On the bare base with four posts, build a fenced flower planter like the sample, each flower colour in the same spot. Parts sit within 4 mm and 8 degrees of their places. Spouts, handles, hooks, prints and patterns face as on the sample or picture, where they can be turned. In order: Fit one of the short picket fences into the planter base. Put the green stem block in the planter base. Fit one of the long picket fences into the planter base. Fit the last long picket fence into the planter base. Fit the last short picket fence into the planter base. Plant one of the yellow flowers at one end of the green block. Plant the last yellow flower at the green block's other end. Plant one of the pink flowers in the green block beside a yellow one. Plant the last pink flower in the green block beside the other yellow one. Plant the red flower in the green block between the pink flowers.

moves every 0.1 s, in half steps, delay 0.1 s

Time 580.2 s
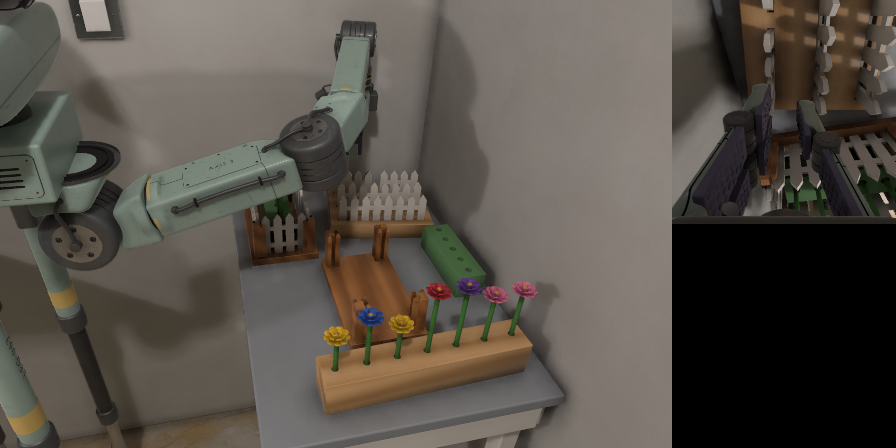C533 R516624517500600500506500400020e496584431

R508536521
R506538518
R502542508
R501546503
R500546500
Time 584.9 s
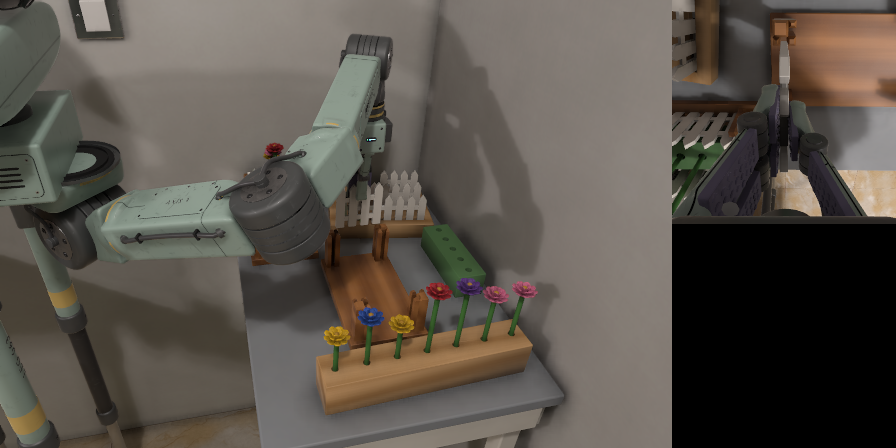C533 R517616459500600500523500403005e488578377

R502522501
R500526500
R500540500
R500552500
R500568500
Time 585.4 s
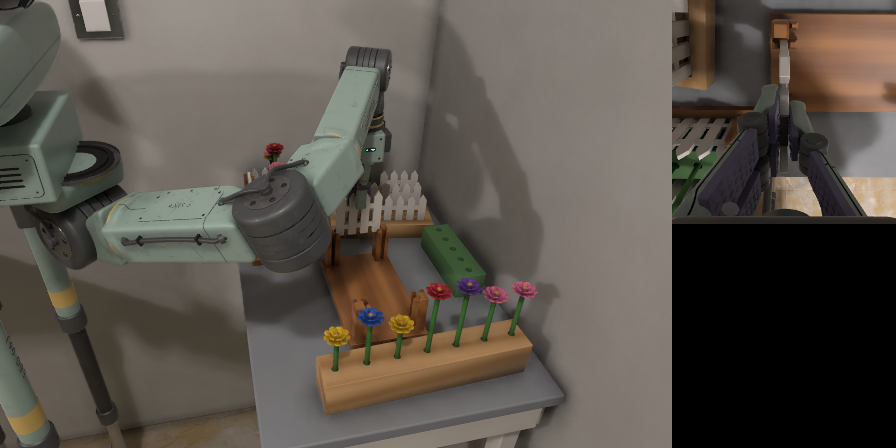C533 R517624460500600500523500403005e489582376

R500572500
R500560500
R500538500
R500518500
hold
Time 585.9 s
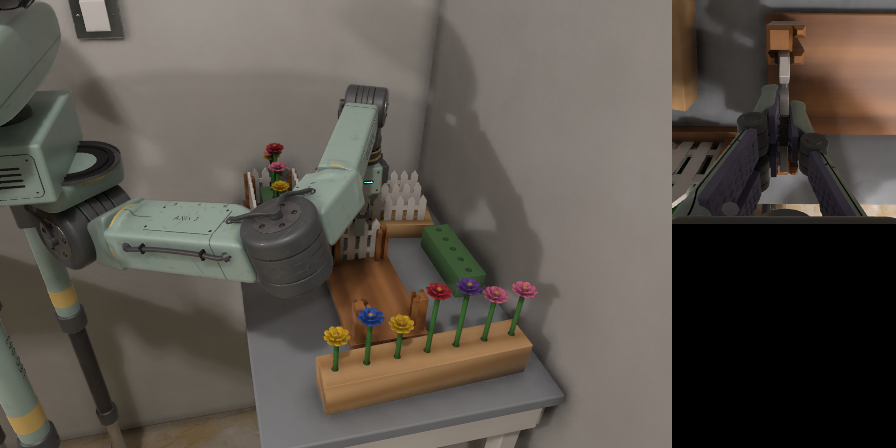C533 R517638460500600500523500403005e490588374

hold
R500500500500500500540
R500498500500500500540
R500498500500500500540
R500494500500500500540
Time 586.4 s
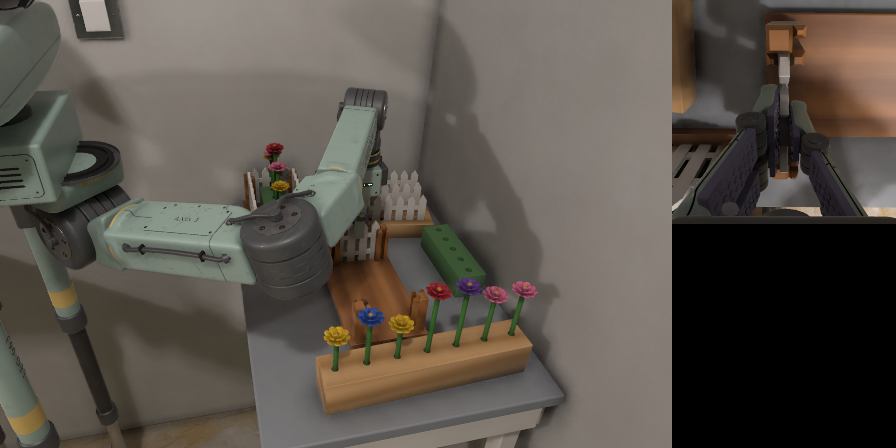C533 R517638460500600500523500403013e490588374

R504484500500504500540
R512474500500512500540
R523476500502522501540
R532482501502530501535
R539490501502534501500
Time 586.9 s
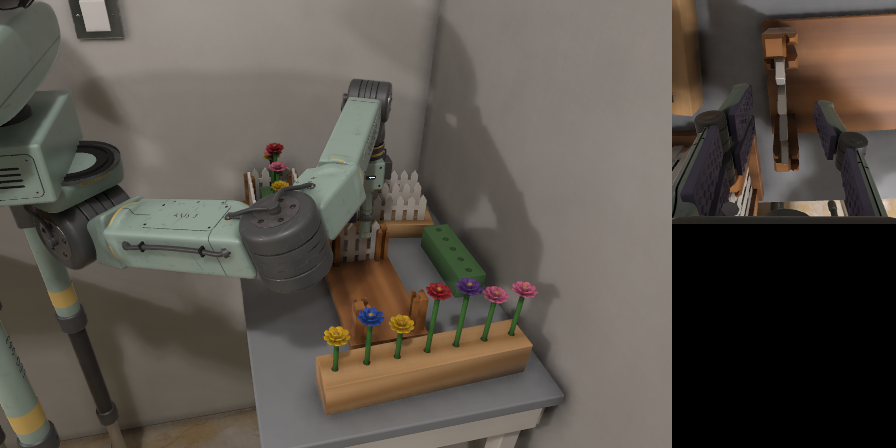C533 R520633460500600501513501401057e490586376

R540494499500536500500
R540498499501538498500
R542502500501540498500
R542504500501540498500
R542504500501538498500
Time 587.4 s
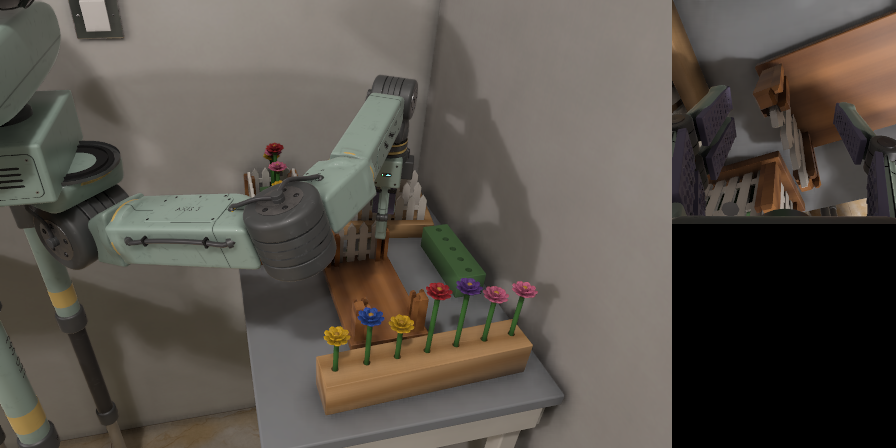C533 R530633460500600501480501402078e491584379

R541502502501538498500
R541502502501538498500
R542504500501538498500
R540504499501538498500
R542504500503538499500
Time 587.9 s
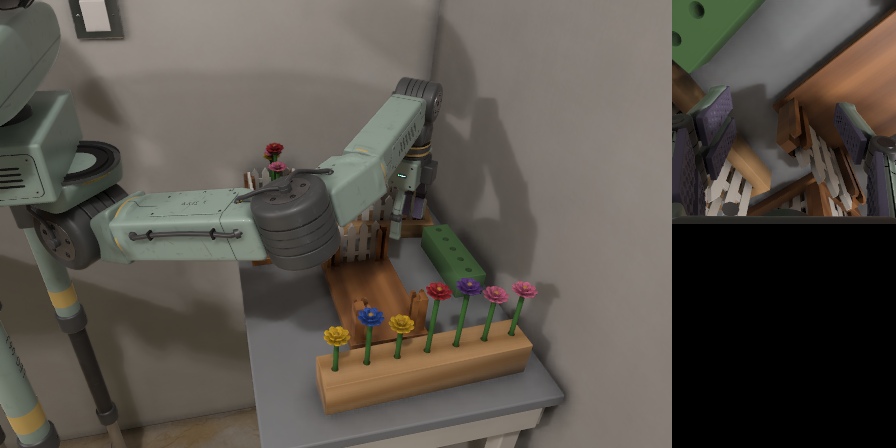C533 R542634460501600502445502417078e492584383

R542502500501538498500
R542504500501538498500
R541504502501538498500
R542504500501540498500
R541504502501538498500
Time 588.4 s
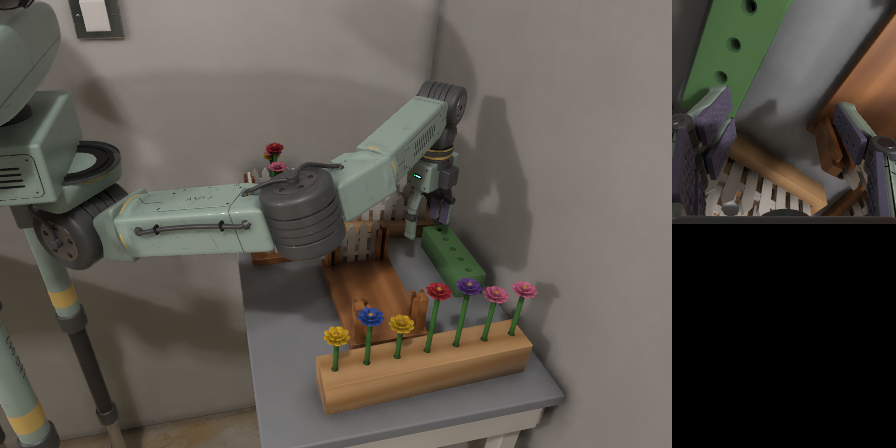C533 R552634460502600502422503437078e494584389

R542506500499538497500
R539510501499538497500
R538516500501536498500
R535520500501532498500
R526526500501524498500
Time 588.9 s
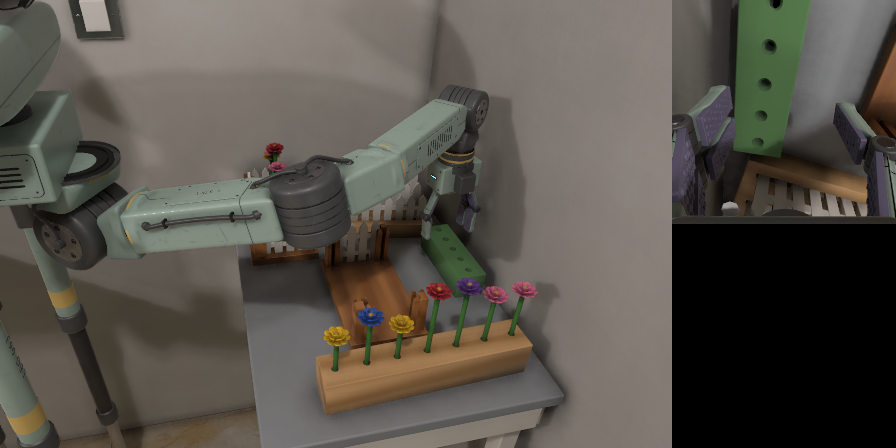C533 R563637460504600502405504469078e496586396

R516528500499514497500
R507518500501506498500
R503506499500502500500
hold
hold
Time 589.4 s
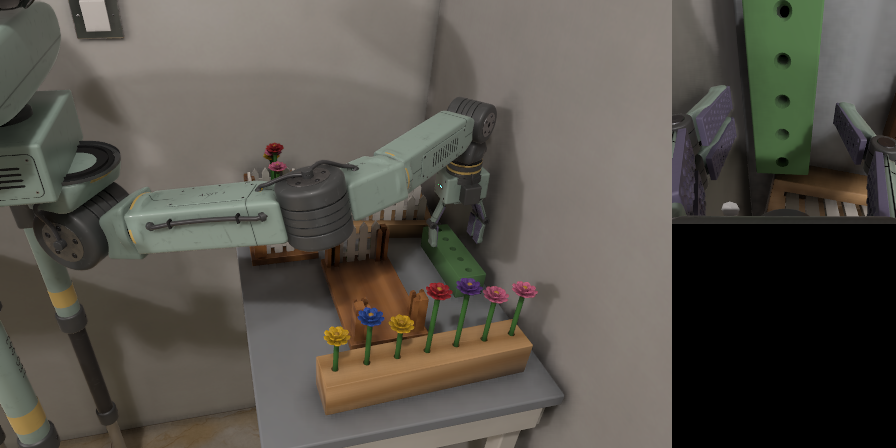C533 R565641460505600501403505476078e497588397

R502528501
R503554502
R503564502
R502550501
R500528500
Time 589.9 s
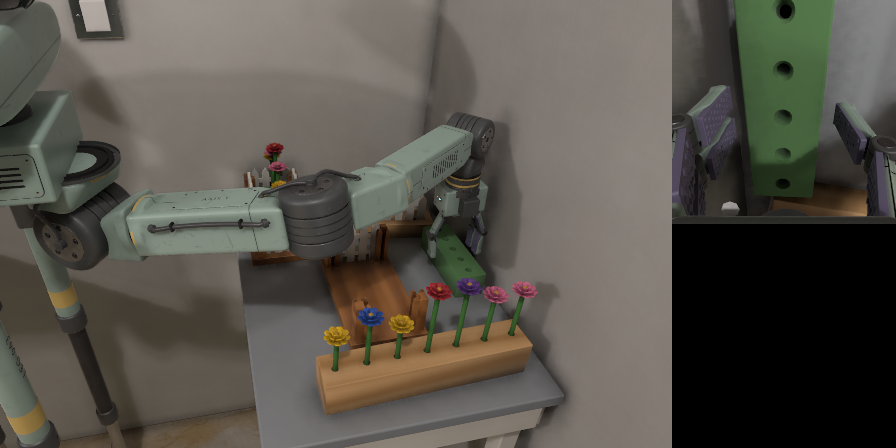C533 R566651460504600501403504475078e498593396

R500512500
hold
R500500500
R500498500500500500475
hold
R500500500
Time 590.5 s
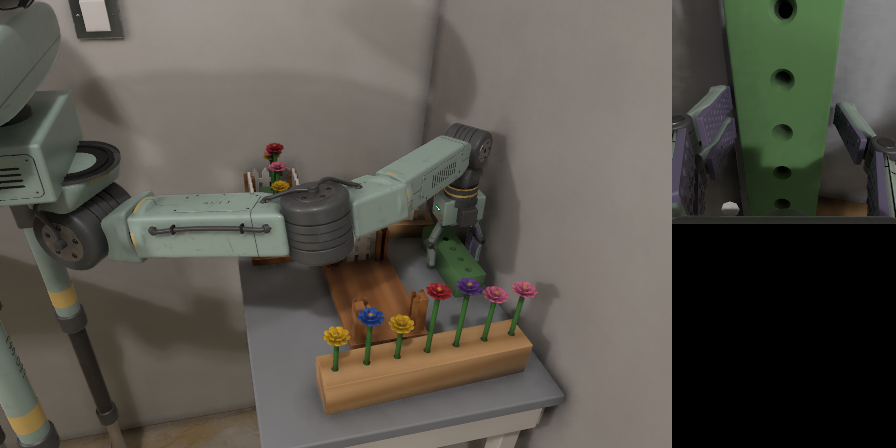C533 R566653460505600501403505475078e498593396

hold
hold
hold
hold
hold
hold
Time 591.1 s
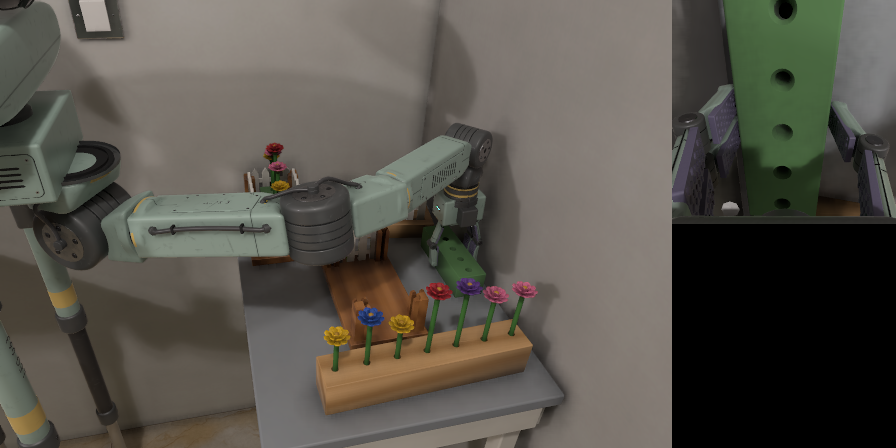C533 R566653460505600501403505475058e498594396

hold
hold
R500500500500500500494
R500496500
R498480499
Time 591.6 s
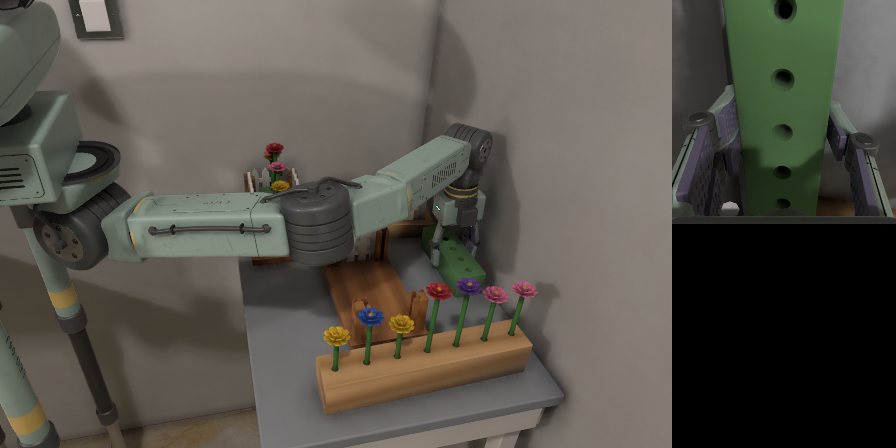C533 R566653460505600501403505475058e498593396

R496460495
R482440480
R469432462
R457426448499502502500
R450424439
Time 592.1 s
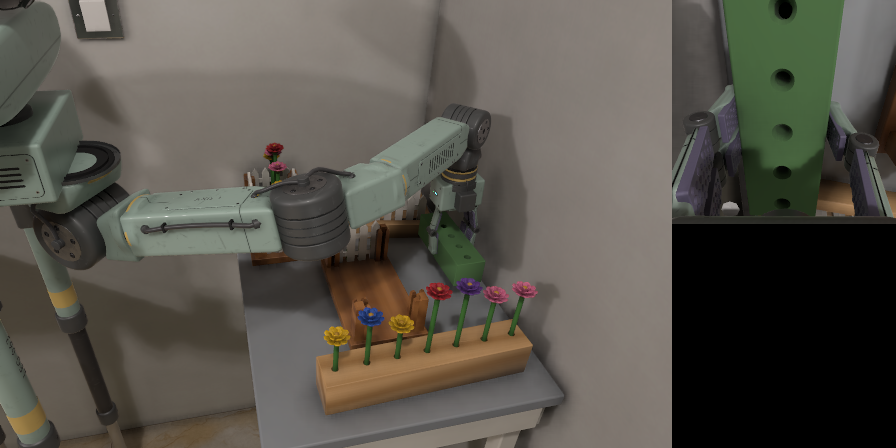C533 R560639453505600501403505476058e494585388

R446426439
R446432443500500504500
R450444455
R460456469
R478478486
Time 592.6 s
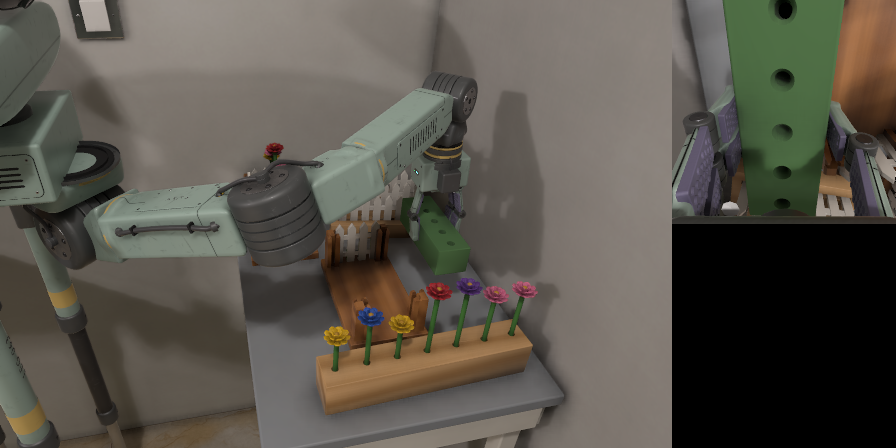C533 R547623440504600501403504476058e486577374

hold
R499500502
hold
R497498498
R472494492
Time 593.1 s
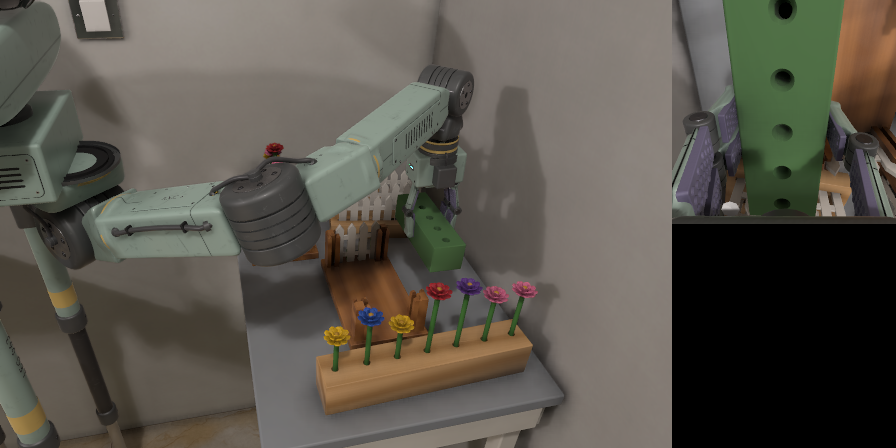C533 R546622440503600501403503476058e485576373

R445490487
R421484480
R412484479
R423498481
R441516485
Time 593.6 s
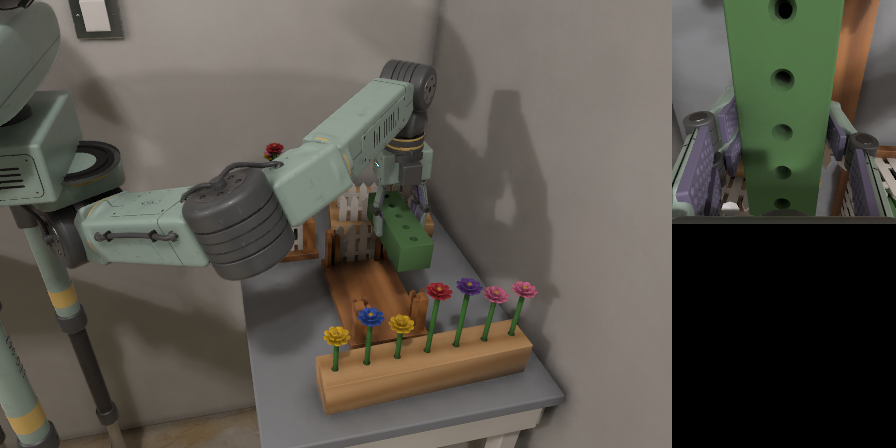C533 R527620436504600501403504476058e476573362

R463546491
R475574494
R488590497
R496588500
R498578499
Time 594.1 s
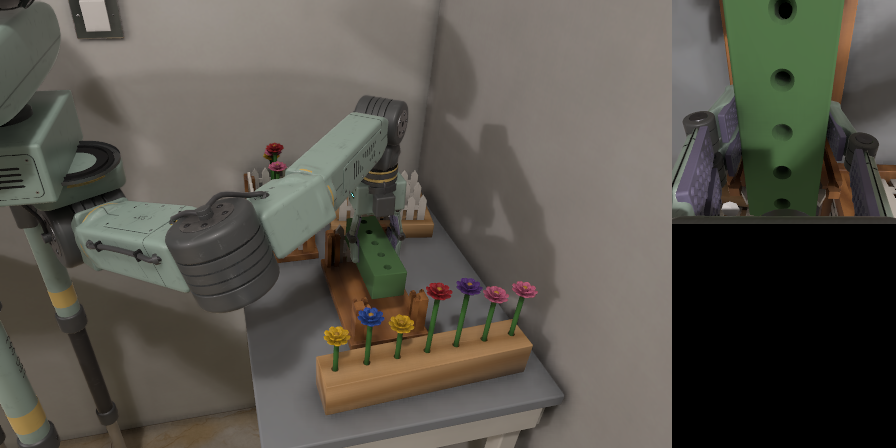C533 R523638435503600500403503476058e475580356

R500560500
R500542500
R500528500
R500516500
R500512500
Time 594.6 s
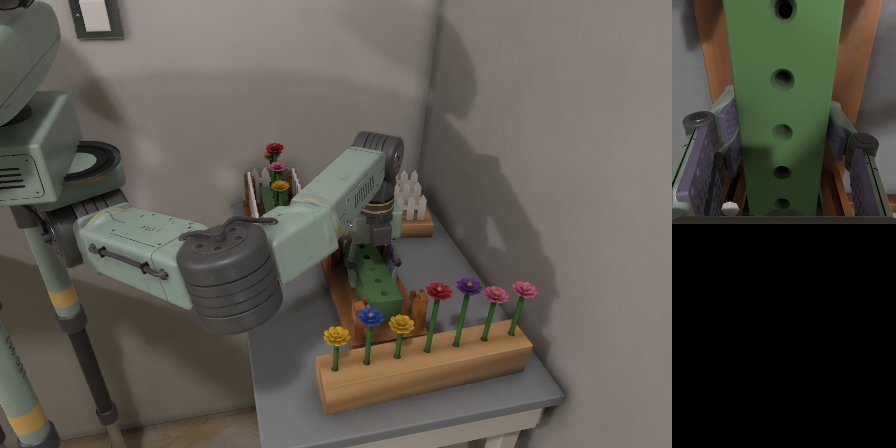C533 R523648435503600501403503476058e476585356

hold
hold
hold
R500500500500500500512
R500498500
R500496500
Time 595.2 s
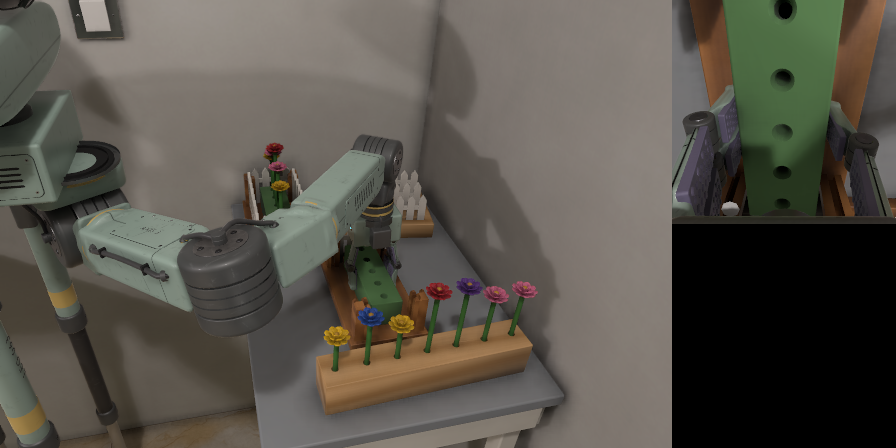C533 R522649435503600501403503476064e476585355

R500492500
R500472500
R500448500
R501432503
R501434505499498502500
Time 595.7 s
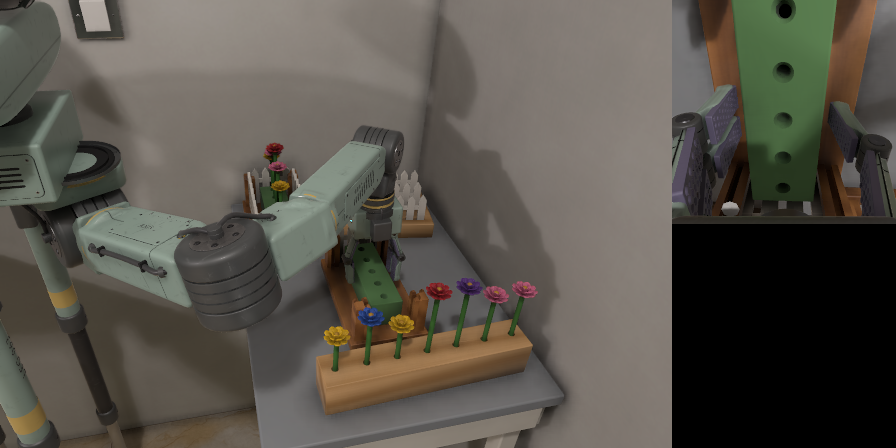C533 R522641435503600501403503476070e475581356

R503446518499490502500
R505458531500482500500
R504470547500474500500
R507478558500468500500
R509488566499464502500
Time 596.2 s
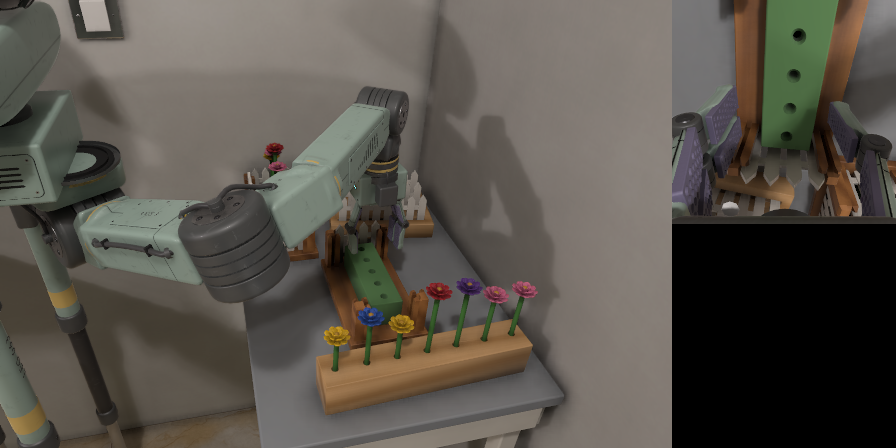C533 R524629444503600501409503460070e480577364

R509492569499462502500
R508496571500460500500
R507500570500460500500
R508500571500460500500
R510500572500460500500
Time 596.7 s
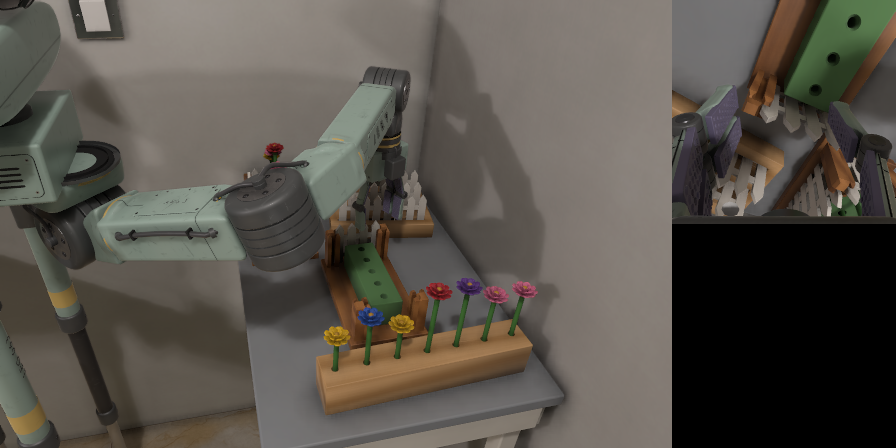C533 R525628460501600501425501433070e489579379

R508500571500462500500
R507500570500462500500
R508498571500462500500
R508498571500460500500
R508498571500460500500
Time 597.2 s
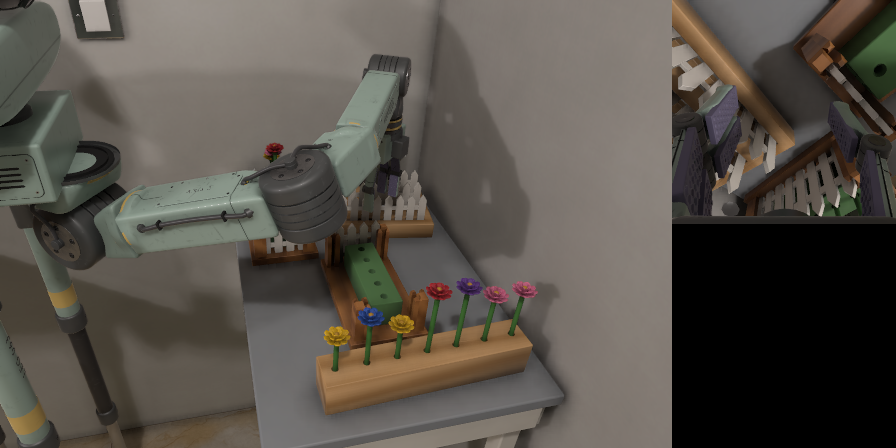C533 R528628480500600500455500410070e495581396

R508500571501460498500
R509500569501462498500
R508502571500462500500
R508502571500462500500
R507504565501464498500
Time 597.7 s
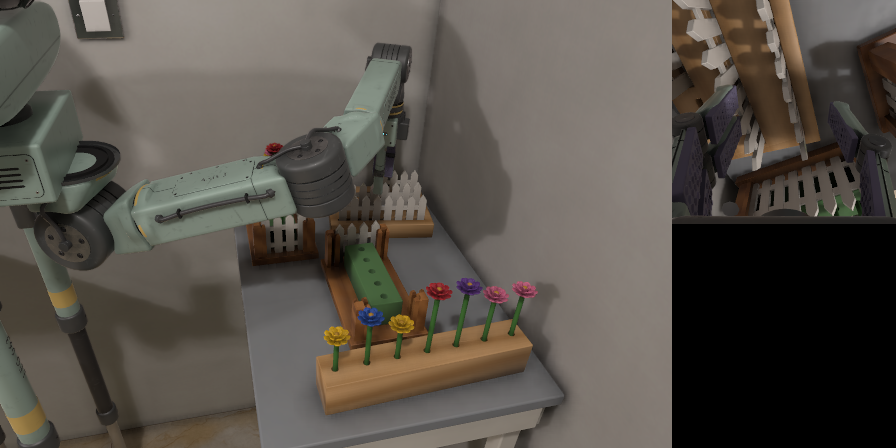C533 R530628496499600500485500401070e497583415

R506506555501468498500
R506510541499478497500
R504508521500488500500
hold
R500500500
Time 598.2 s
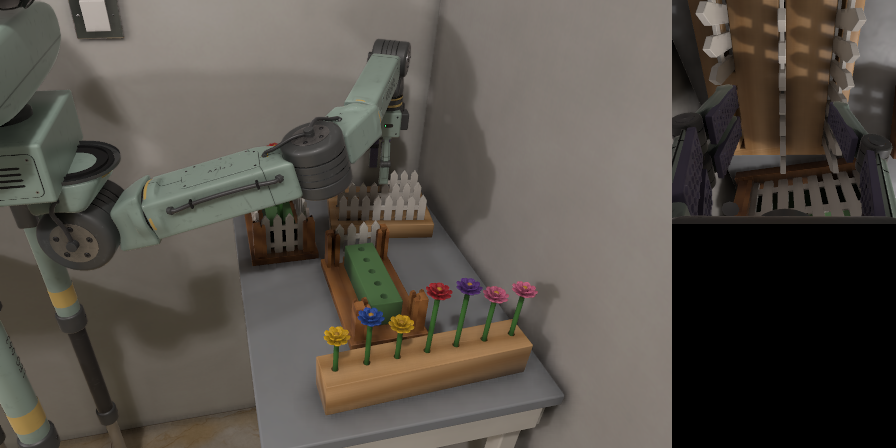C533 R531629506499600500506500400070e497584424

R500500500
R500504500501500498460
R500528500500500500460
R500552500500500500460
R500562500498500499460
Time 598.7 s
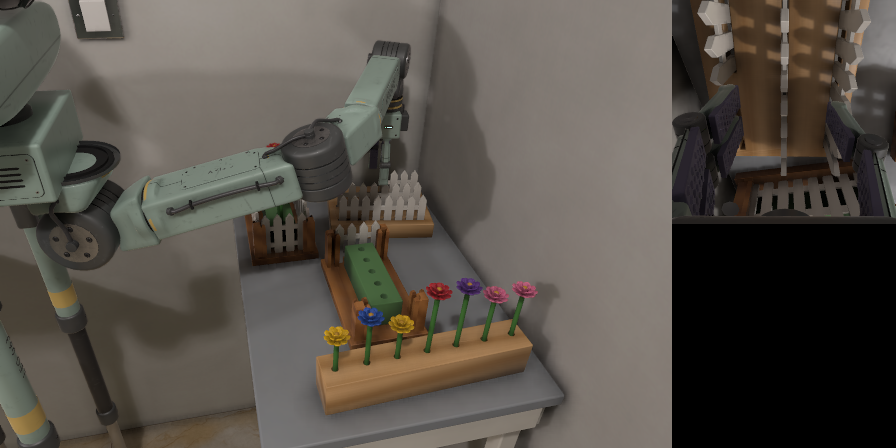C533 R531635507500600500506500400055e498587424

R500548500500502500464
R500528500500500500500
hold
hold
hold
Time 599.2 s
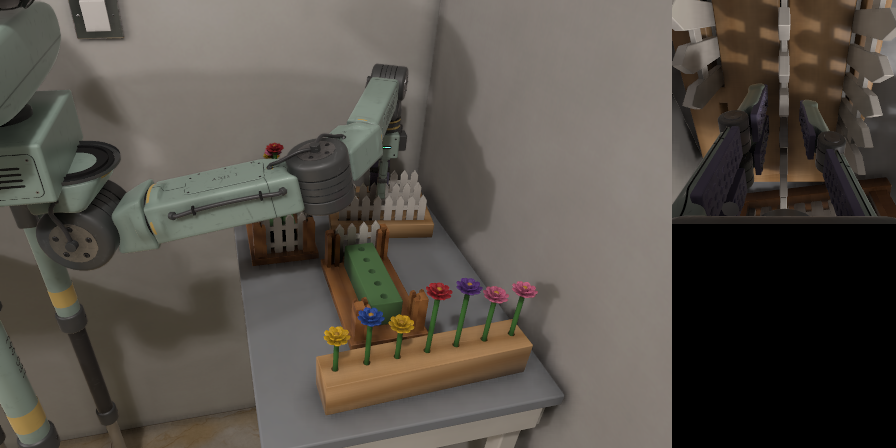C533 R531641507500600500506500400020e499590423

hold
hold
R500500500500500500480
hold
hold
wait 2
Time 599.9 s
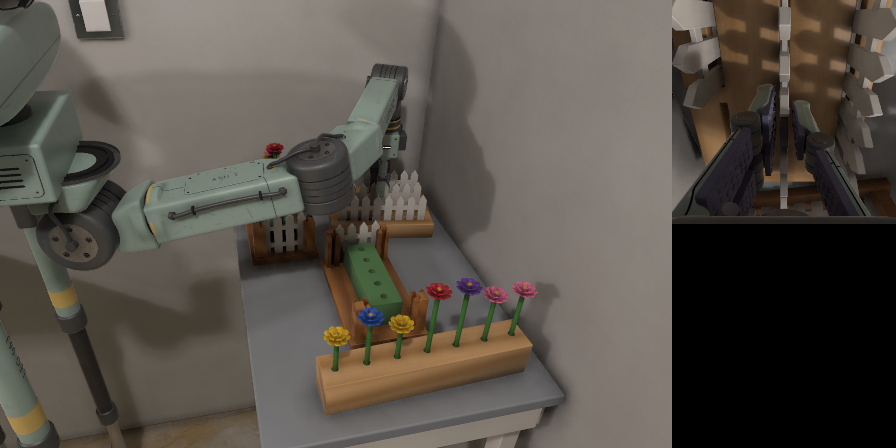C533 R531641507500600500506500400006e499590423

hold
hold
hold
hold
hold
